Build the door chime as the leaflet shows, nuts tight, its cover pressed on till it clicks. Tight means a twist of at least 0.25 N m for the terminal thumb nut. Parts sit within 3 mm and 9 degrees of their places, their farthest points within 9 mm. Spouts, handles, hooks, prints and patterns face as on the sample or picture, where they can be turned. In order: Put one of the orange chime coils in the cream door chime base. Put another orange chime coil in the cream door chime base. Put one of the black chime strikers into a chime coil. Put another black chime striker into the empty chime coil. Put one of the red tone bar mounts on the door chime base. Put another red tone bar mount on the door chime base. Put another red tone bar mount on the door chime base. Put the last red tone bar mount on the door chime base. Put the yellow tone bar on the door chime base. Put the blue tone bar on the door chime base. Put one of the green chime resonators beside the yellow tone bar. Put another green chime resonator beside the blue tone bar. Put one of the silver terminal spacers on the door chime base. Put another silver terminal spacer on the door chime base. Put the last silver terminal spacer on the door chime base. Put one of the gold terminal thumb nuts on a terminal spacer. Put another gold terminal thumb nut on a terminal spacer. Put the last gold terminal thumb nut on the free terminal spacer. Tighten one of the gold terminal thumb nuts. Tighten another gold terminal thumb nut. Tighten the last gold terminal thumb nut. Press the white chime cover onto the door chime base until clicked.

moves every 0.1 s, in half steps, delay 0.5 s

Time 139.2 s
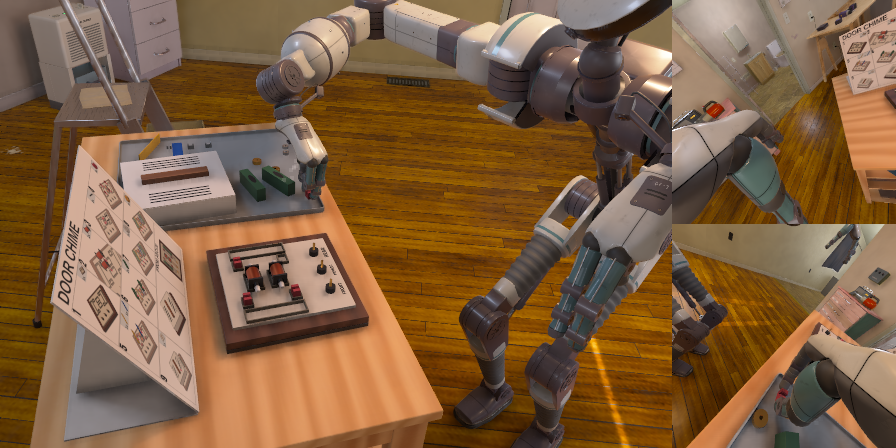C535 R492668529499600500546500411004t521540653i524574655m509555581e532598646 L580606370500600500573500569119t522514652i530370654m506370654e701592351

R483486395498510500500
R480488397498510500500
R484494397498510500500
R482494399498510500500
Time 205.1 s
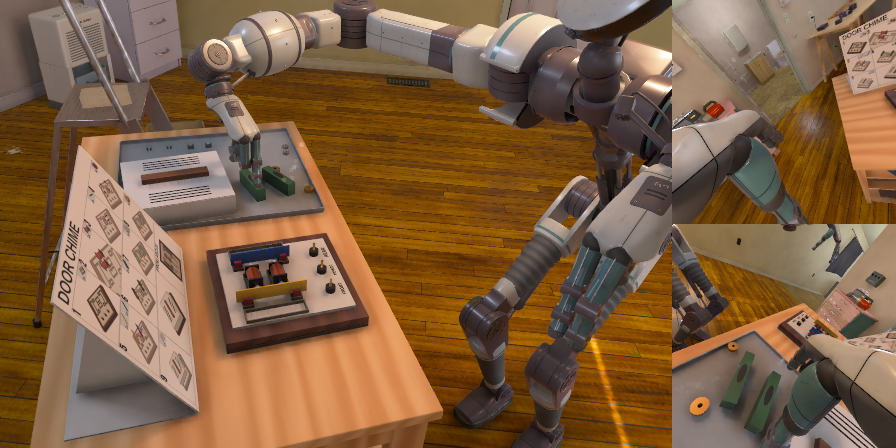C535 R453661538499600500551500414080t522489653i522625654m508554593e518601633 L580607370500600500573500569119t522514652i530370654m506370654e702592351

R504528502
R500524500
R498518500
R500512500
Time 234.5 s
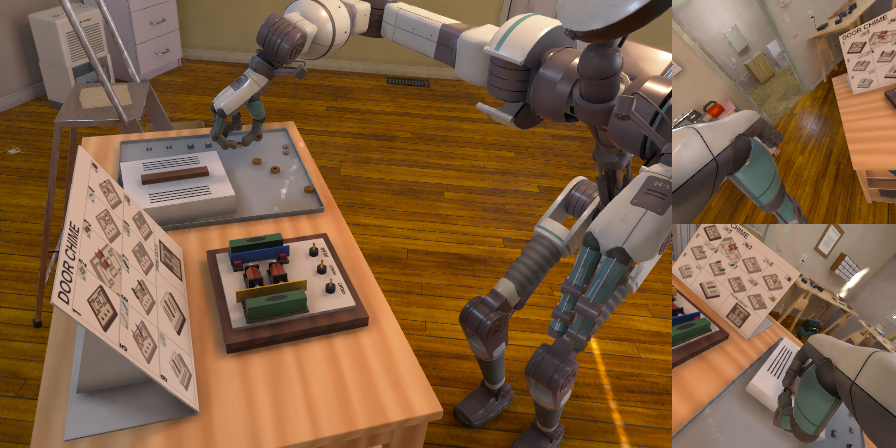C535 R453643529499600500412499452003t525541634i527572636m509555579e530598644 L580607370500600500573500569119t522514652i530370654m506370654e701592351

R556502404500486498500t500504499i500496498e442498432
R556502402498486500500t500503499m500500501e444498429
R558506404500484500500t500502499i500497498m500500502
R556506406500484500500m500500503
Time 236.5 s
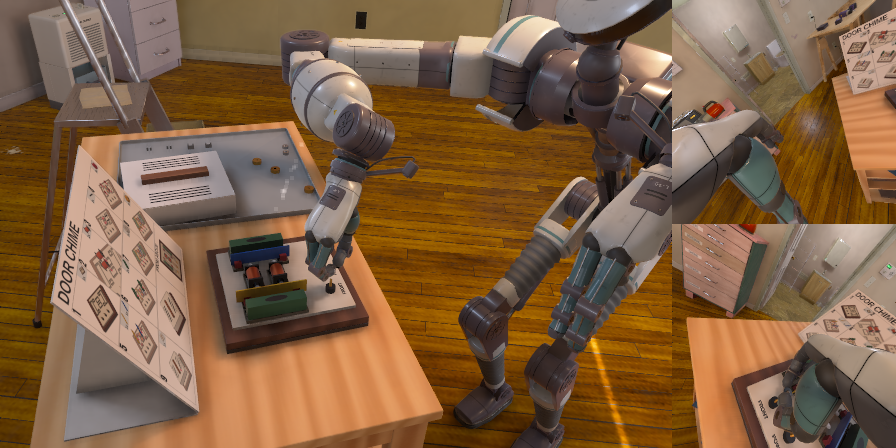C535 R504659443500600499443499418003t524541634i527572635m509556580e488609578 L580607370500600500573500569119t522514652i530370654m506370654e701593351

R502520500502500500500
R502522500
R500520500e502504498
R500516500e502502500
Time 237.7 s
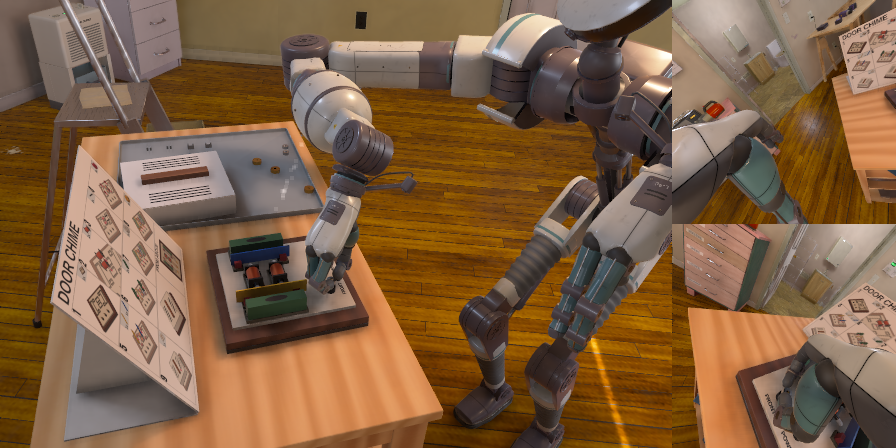C535 R504666443500600500444500417002t524541634i527572636m509554583e488611577 L580607370500600500573500569119t522514652i530370654m506370654e701592351

R500508500
hold
R500502500
Ri501496498
hold
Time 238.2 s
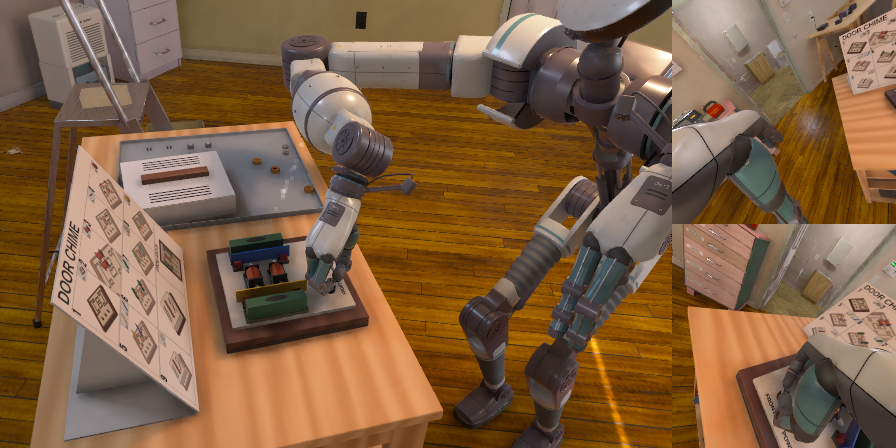C535 R504667443500600500444500417002t524541634i527572636m509554583e488612578 L580607370500600500573500569119t522514652i530370654m506370654e701592351

Ri501497499
Rt500501500i500499500
Rt500499500i499500500
Ri500501500
Rt500498500i500501500
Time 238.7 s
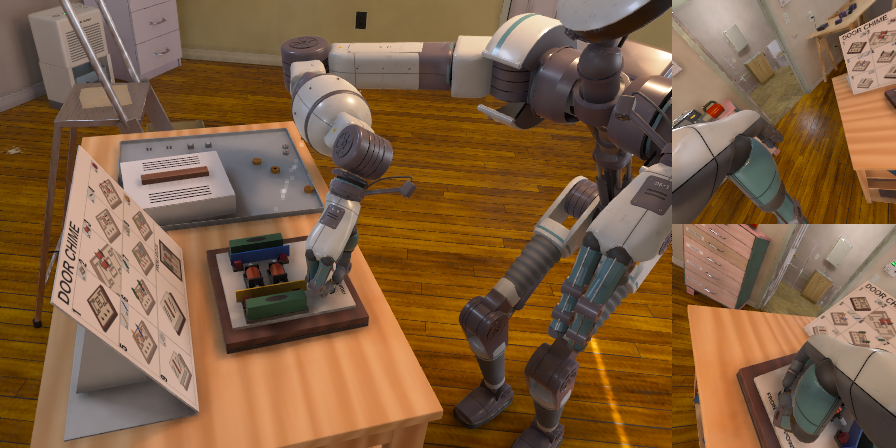C535 R504668443500600500444500417002t524541634i527572635m509554583e488612578 L580606370500600500573500569119t522514652i530370654m506370654e701592351

Ri500502500
Rt500496500i499504500
Rt500494500i499508500m500500503
Rt500496500m500500506
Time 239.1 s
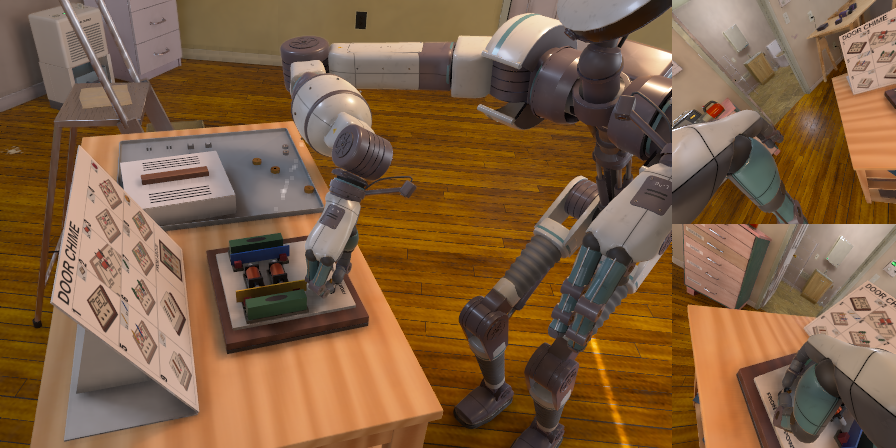C535 R504668443500600500444500417003t524541634i527573636m509554583e488612578 L580607370500600500573500569119t522514652i530370654m506370654e701592351

Rm500500507
Rm500500506
Rm500500504
hold
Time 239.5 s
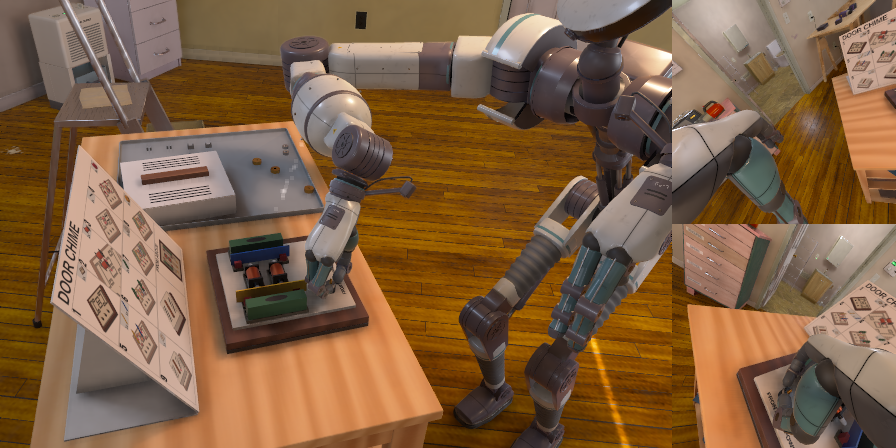C535 R504668443500600500444500417006t524538634i527575636m509554583e488612578 L580607370500600500573500569119t522514652i530370654m506370654e701592351

hold
R499482508500504500500
R497466522500508500500
R492462549500518500500e509478541
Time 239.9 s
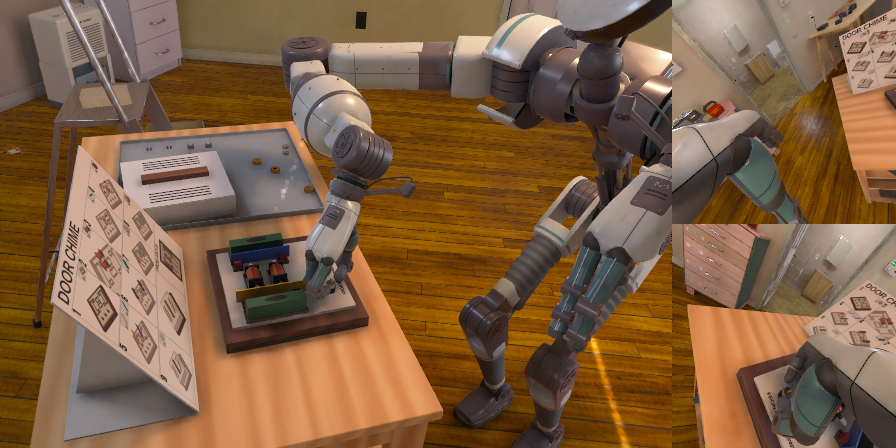C535 R504668443500600500444500417013t524534634i526582636m509554590e488612578 L580607370500600500573500569119t522514652i530370654m506370654e701592351

R486472577500528500500e516478562
R482480595500534500500e523480577
R481486604502538500500
R481488606502540500500
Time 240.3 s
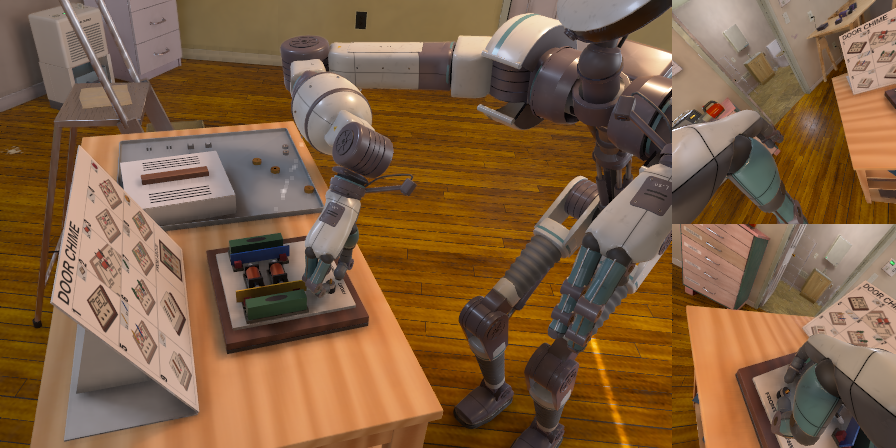C535 R504666444500600500442500419013t524534634i526582636m509554592e488612578 L580607370500600500573500569119t522514652i530370654m506370654e701592351

R481490606502540500500
R481492606502540500500
R481494606502540500500e543484576
R481496606502540500500e547482578
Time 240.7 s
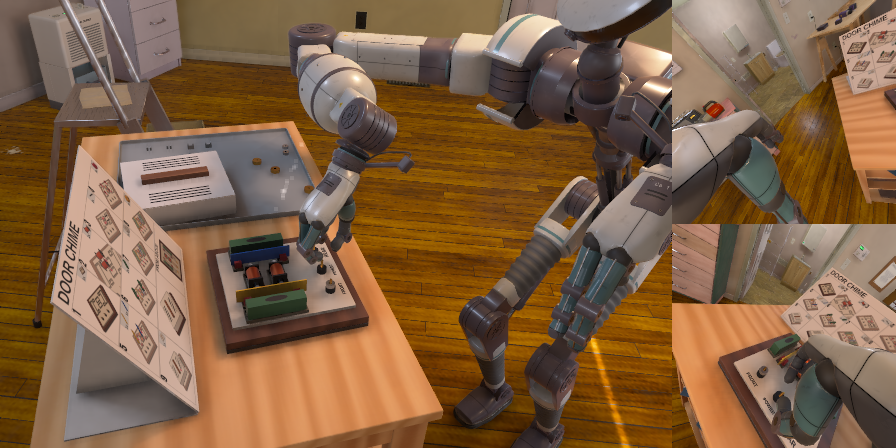C535 R501660461500600499427499432013t524534634i526582636m509554592e491608590 L580607370500600500573500569119t522514652i530370654m506370654e701592351

R481498606502540500500
R481500608502540500500
R479500608502540500500
R477500606502540500500
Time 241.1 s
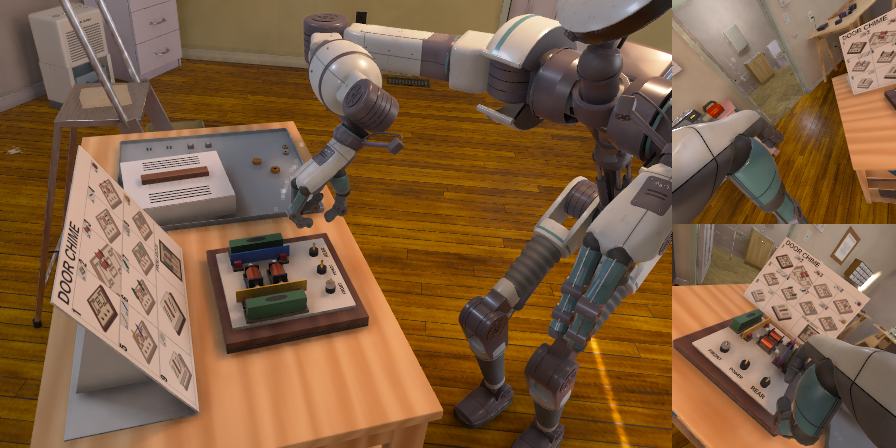C535 R497658483500600499410499456013t524534634i526582636m509554592e499606608 L580607370500600500573500569119t522514652i530370654m506370654e701592351

R480500582502532498500
R489500541
R497502508502504500500
hold
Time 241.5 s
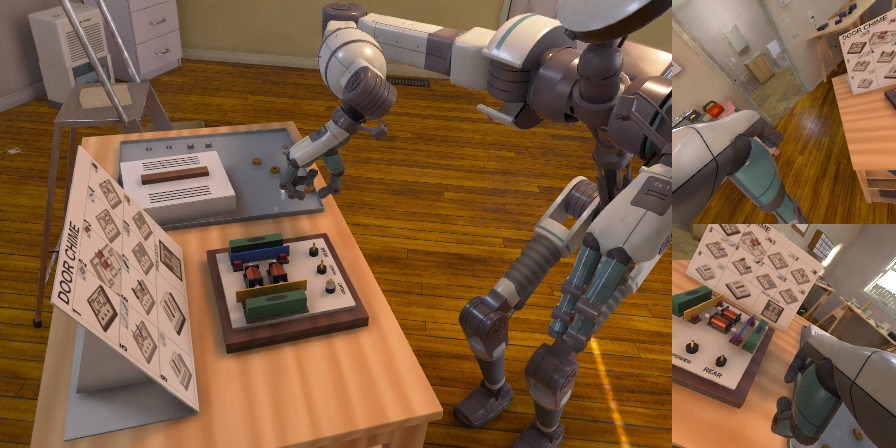C535 R493658506499600499401499484013t524534634i526582636m509554592e511603625 L580607370500600500573500569119t522514652i530370654m506370654e701592351

hold
R495496522502508500500
R490494545502516500500
R487494569500526500500
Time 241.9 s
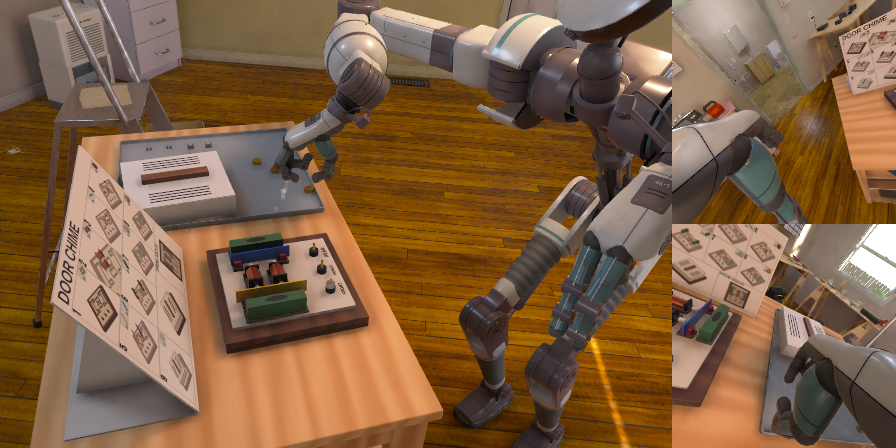C535 R490658520500600499400500502013t524534634i526582636m509554592e520601636 L580606371500600500573500569119t522514652i530370654m506370654e701592351

R488498585500532500500
R486500597500536500500
R483500603500538500500e566492550
R481502606502540500500
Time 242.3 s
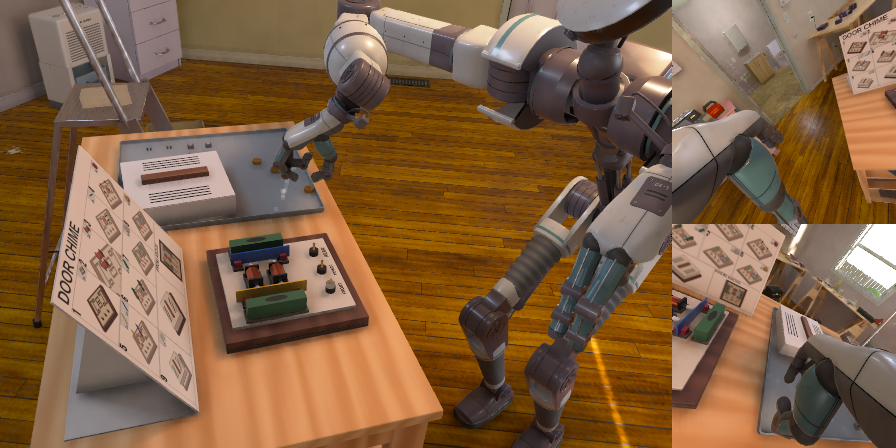C535 R489657522499600500400499506013t524534634i526582636m509554592e520601636 L580607370500600500573500569119t522514652i530370654m506370654e701592351

R481506606502540500500
R481510606502540500500
R481510604502538500500
R481512604502538500500e557494529
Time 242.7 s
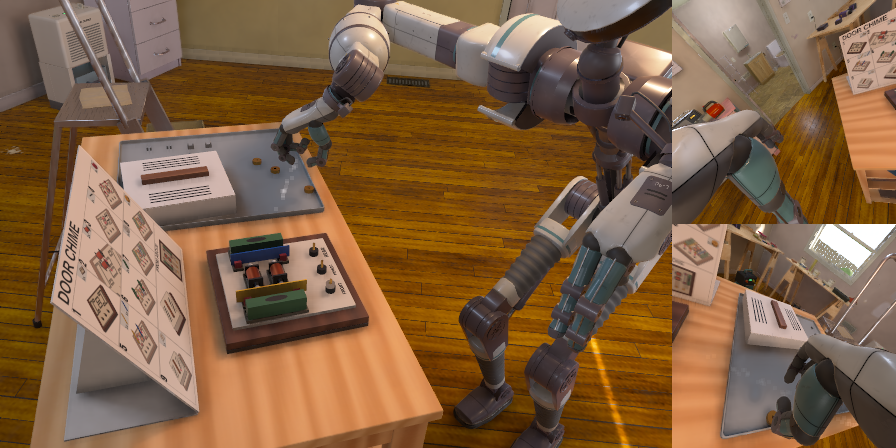C535 R486657540500600500404500529013t524534634i526582636m509554592e532598645 L580607370500600500573500569119t522514652i530370654m506370654e701592351

R481518604500538500500e552498522
R482526601500538500500e542496517
R485532591502534500500e531492512
R490542563502524500500
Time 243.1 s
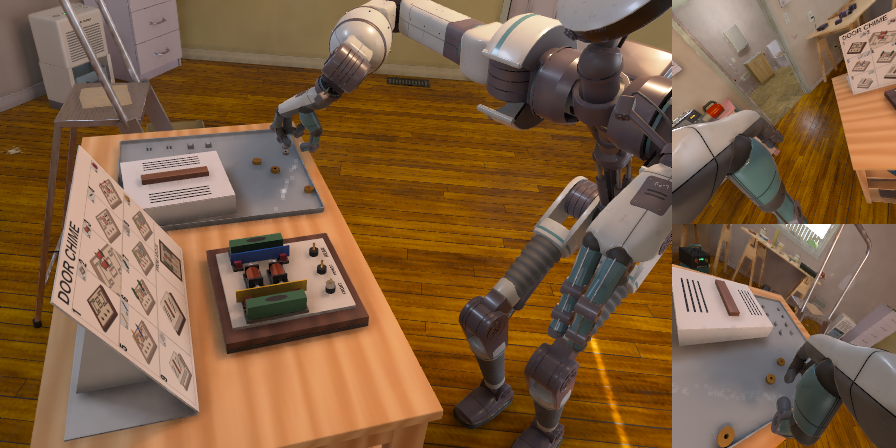C535 R482659563500600500417500555013t524534634i526582636m509554592e546595655 L580607370500600500573500569119t522514652i530370654m506370654e701592351

R494542535502514500500
R496528514
hold
hold
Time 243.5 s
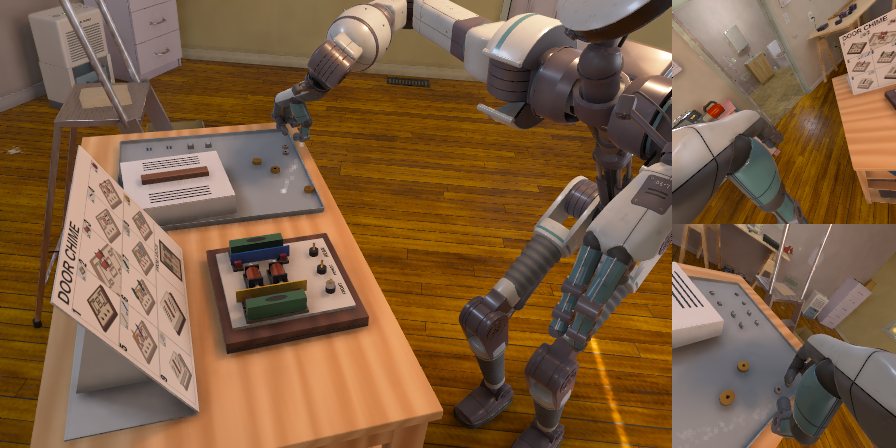C535 R478663585500600499435501576013t524534634i526582636m509554592e557594660 L580606370500600500573500569119t522514652i530370654m506370654e701592351

hold
hold
R495510493
R487522488
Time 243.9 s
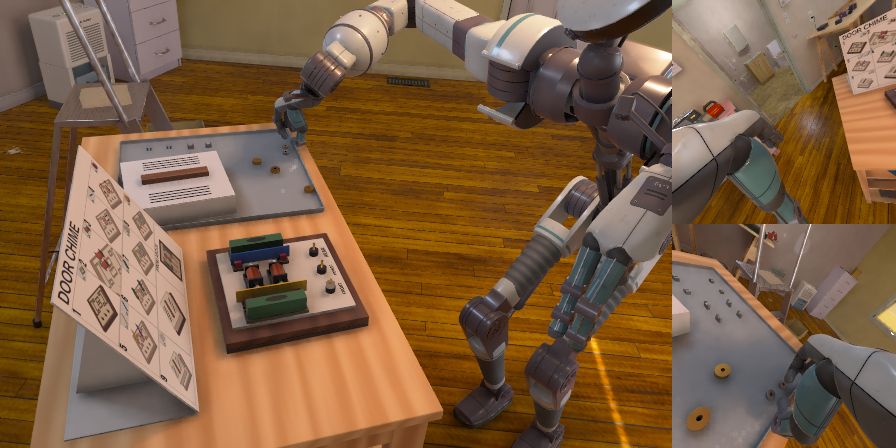C535 R477670592500600500442500582013t524534634i526582636m509554592e560593661 L580607370500600500573500569119t522514652i530370654m506370654e701592351

R483528488500500502500
R485526490
R493522493
R498520498
R500516500
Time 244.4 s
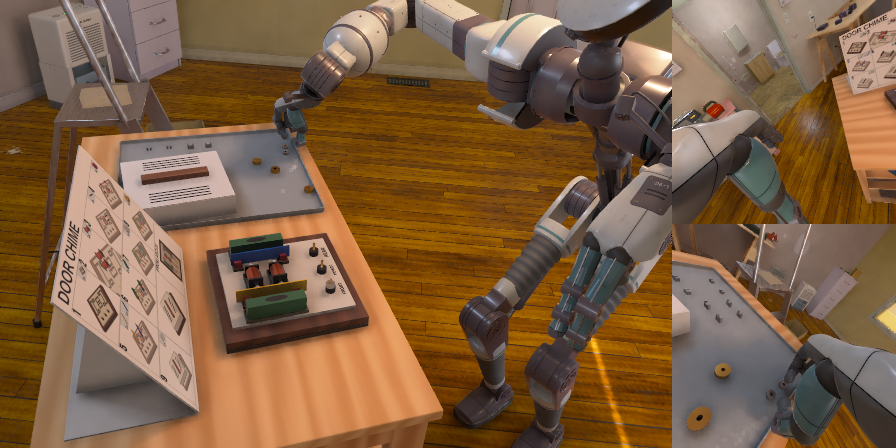C535 R477671591500600500442500581013t524534634i526582636m509554592e559593661 L580606370500600500573500569119t522514652i530370654m506370654e701592351

R500512500
R500506500
Ri500501500
hold
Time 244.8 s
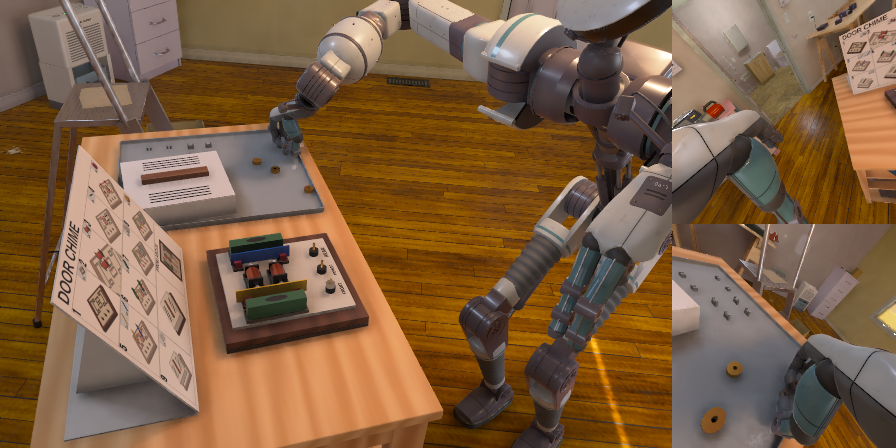C535 R474676589499600500442499581013t524534634i526582636m509554592e554593659 L580607370500600500573500569119t522514652i530370654m506370654e701592351

hold
R500500500t500504499i500496500
R500498500t500505499
Ri500495500
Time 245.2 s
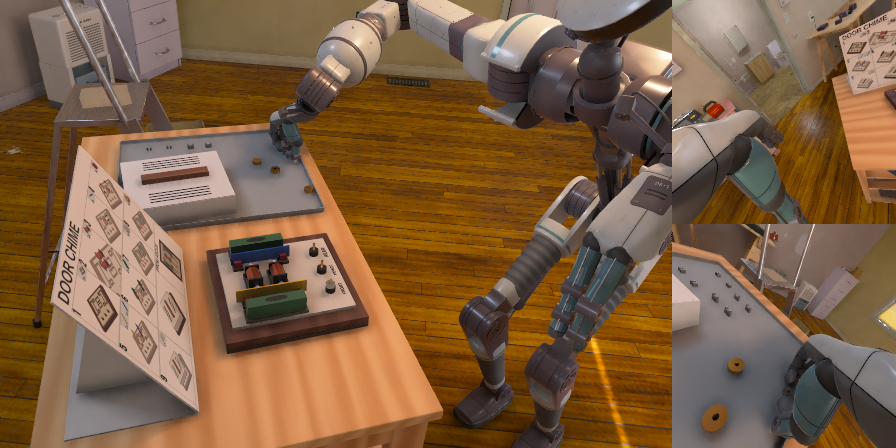C535 R474678589499600500442499582013t524534634i526582635m509554592e553593658 L580607370500600500573500569119t522514652i530370654m506370654e701592351

Ri501495500
Rt500501500i501495500
Ri501495500
Rt500502500i500495500
Rt500503500i500495500
Rt500499500i499500500
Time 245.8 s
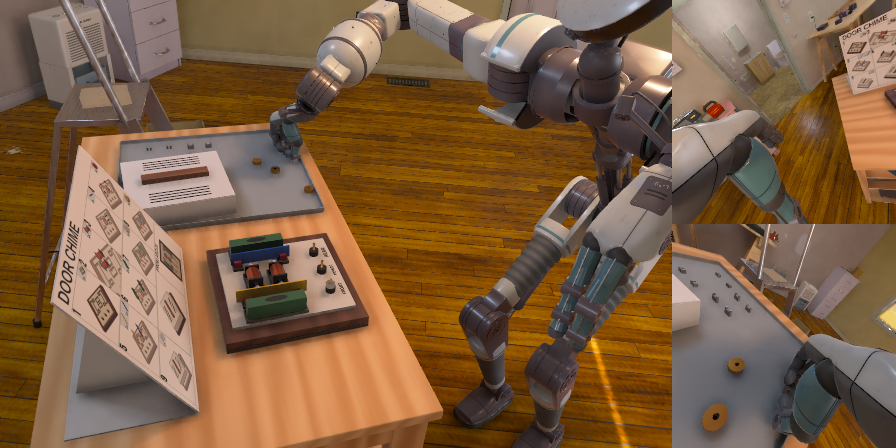C535 R474678589499600500442499581007t524538633i526578635m509554592e553593658 L580607370500600500573500569119t522514652i530370654m506370654e701592351

Rt500501499i500499499
Rt501504498i501497497m500500496
Ri501496497
Rt500506499i501495498m500500496
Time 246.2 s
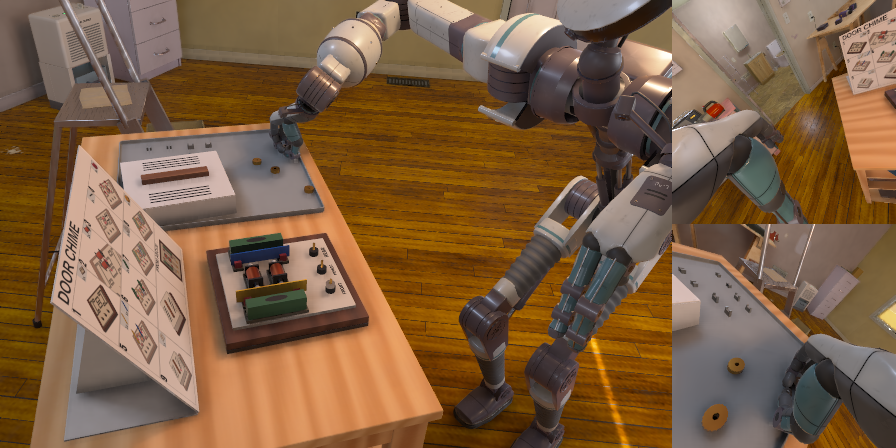C535 R474678589499600500442499581003t524540633i527572635m509554592e553593658 L580607370500600500573500569119t522514652i530370654m506370654e701592351

Rt500506498m500500496
Rm500500496
Rt501504499m500500496
Rt500502499i500497498m500500496
R500500500
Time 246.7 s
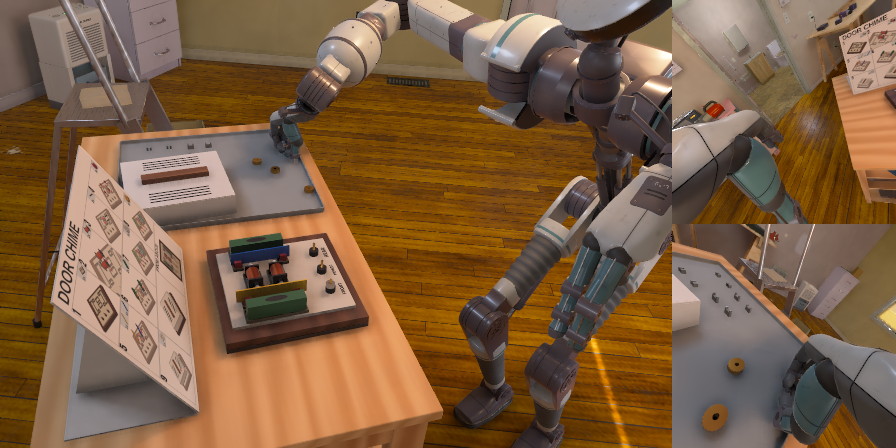C535 R474678589499600500442499581003t524540633i527572635m509554589e553593658 L580607370500600500573500569119t522514652i530370654m506370654e701592351

R500492500m500501498
R498482498t501503499e507508505
R497474492498498500500
R496472481498496500500i501497499
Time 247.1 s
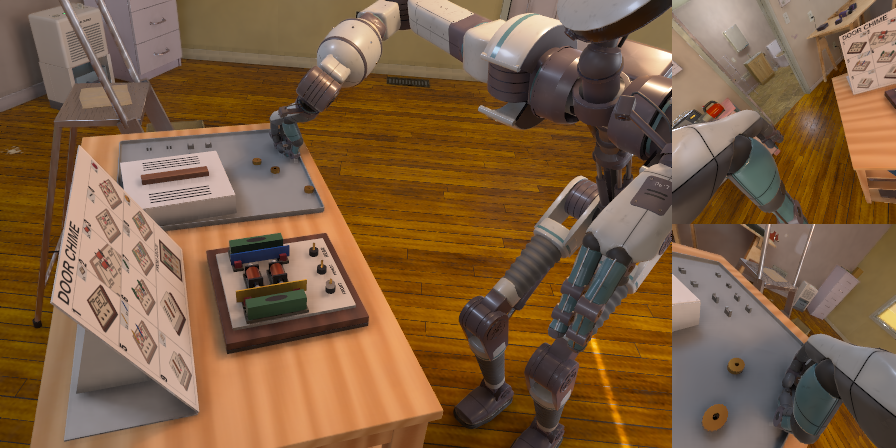C535 R474678589499600500442499581002t524540633i527572636m509554585e553593658 L580607370500600500573500569119t522514652i530370654m506370654e701592351

R494470463500494500500
R495470443502490500500i501496499
R498472417500486500500t500504498
R502472402500482500500m500500499
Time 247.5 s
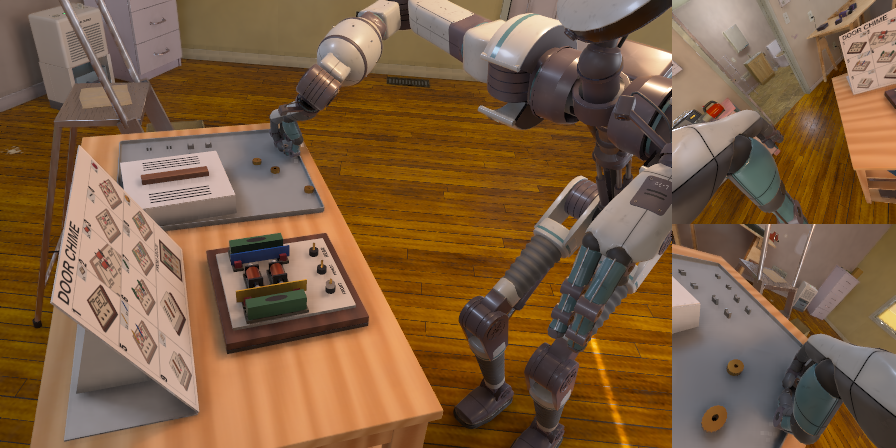C535 R474676589499600500442499581003t524540633i527572635m509555582e554594659 L580607370500600500573500569119t522514652i530370654m506370654e701592351

R505476392500480498500
R508480388500478498500i500495498
R510484388500478500500t500505498m500500499
R512488389500480500500i501495497m500500498
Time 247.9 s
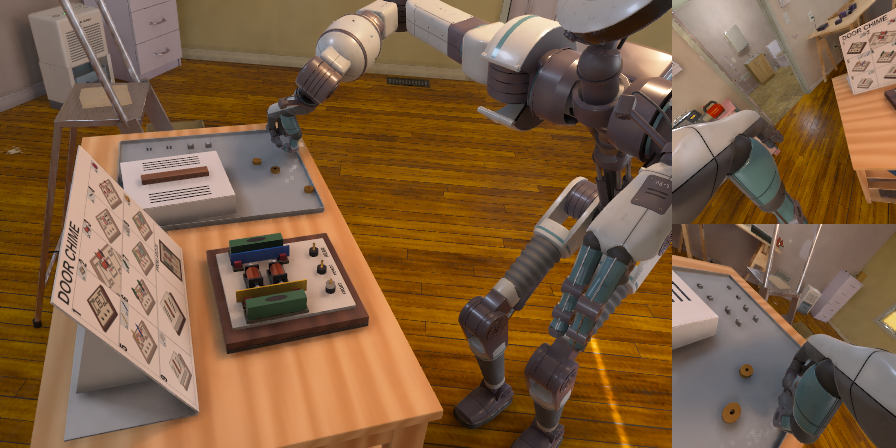C535 R473670582499600500438500579003t525540633i527572636m509555582e550595657 L580606370500600500573500569119t522514652i530370654m506370654e701592351

R514488387500480500500
R516490387500478500500e420514426
R518490389500478500500t501503499i500497498m500500501e427508424
R520490390498480500500m500500503
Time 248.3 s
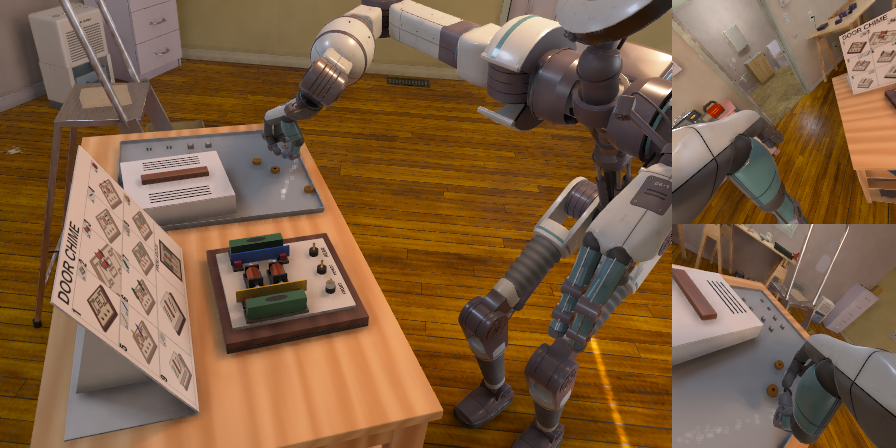C535 R474665559499600500428500569003t524540633i527572636m509555581e535598648 L580607370500600500573500569119t522514652i530370654m506370654e701592351

R522494390500480500500
R522494388500478500500m500500503
R524494388500478500500e439508404
R526494390498478498500e447506405
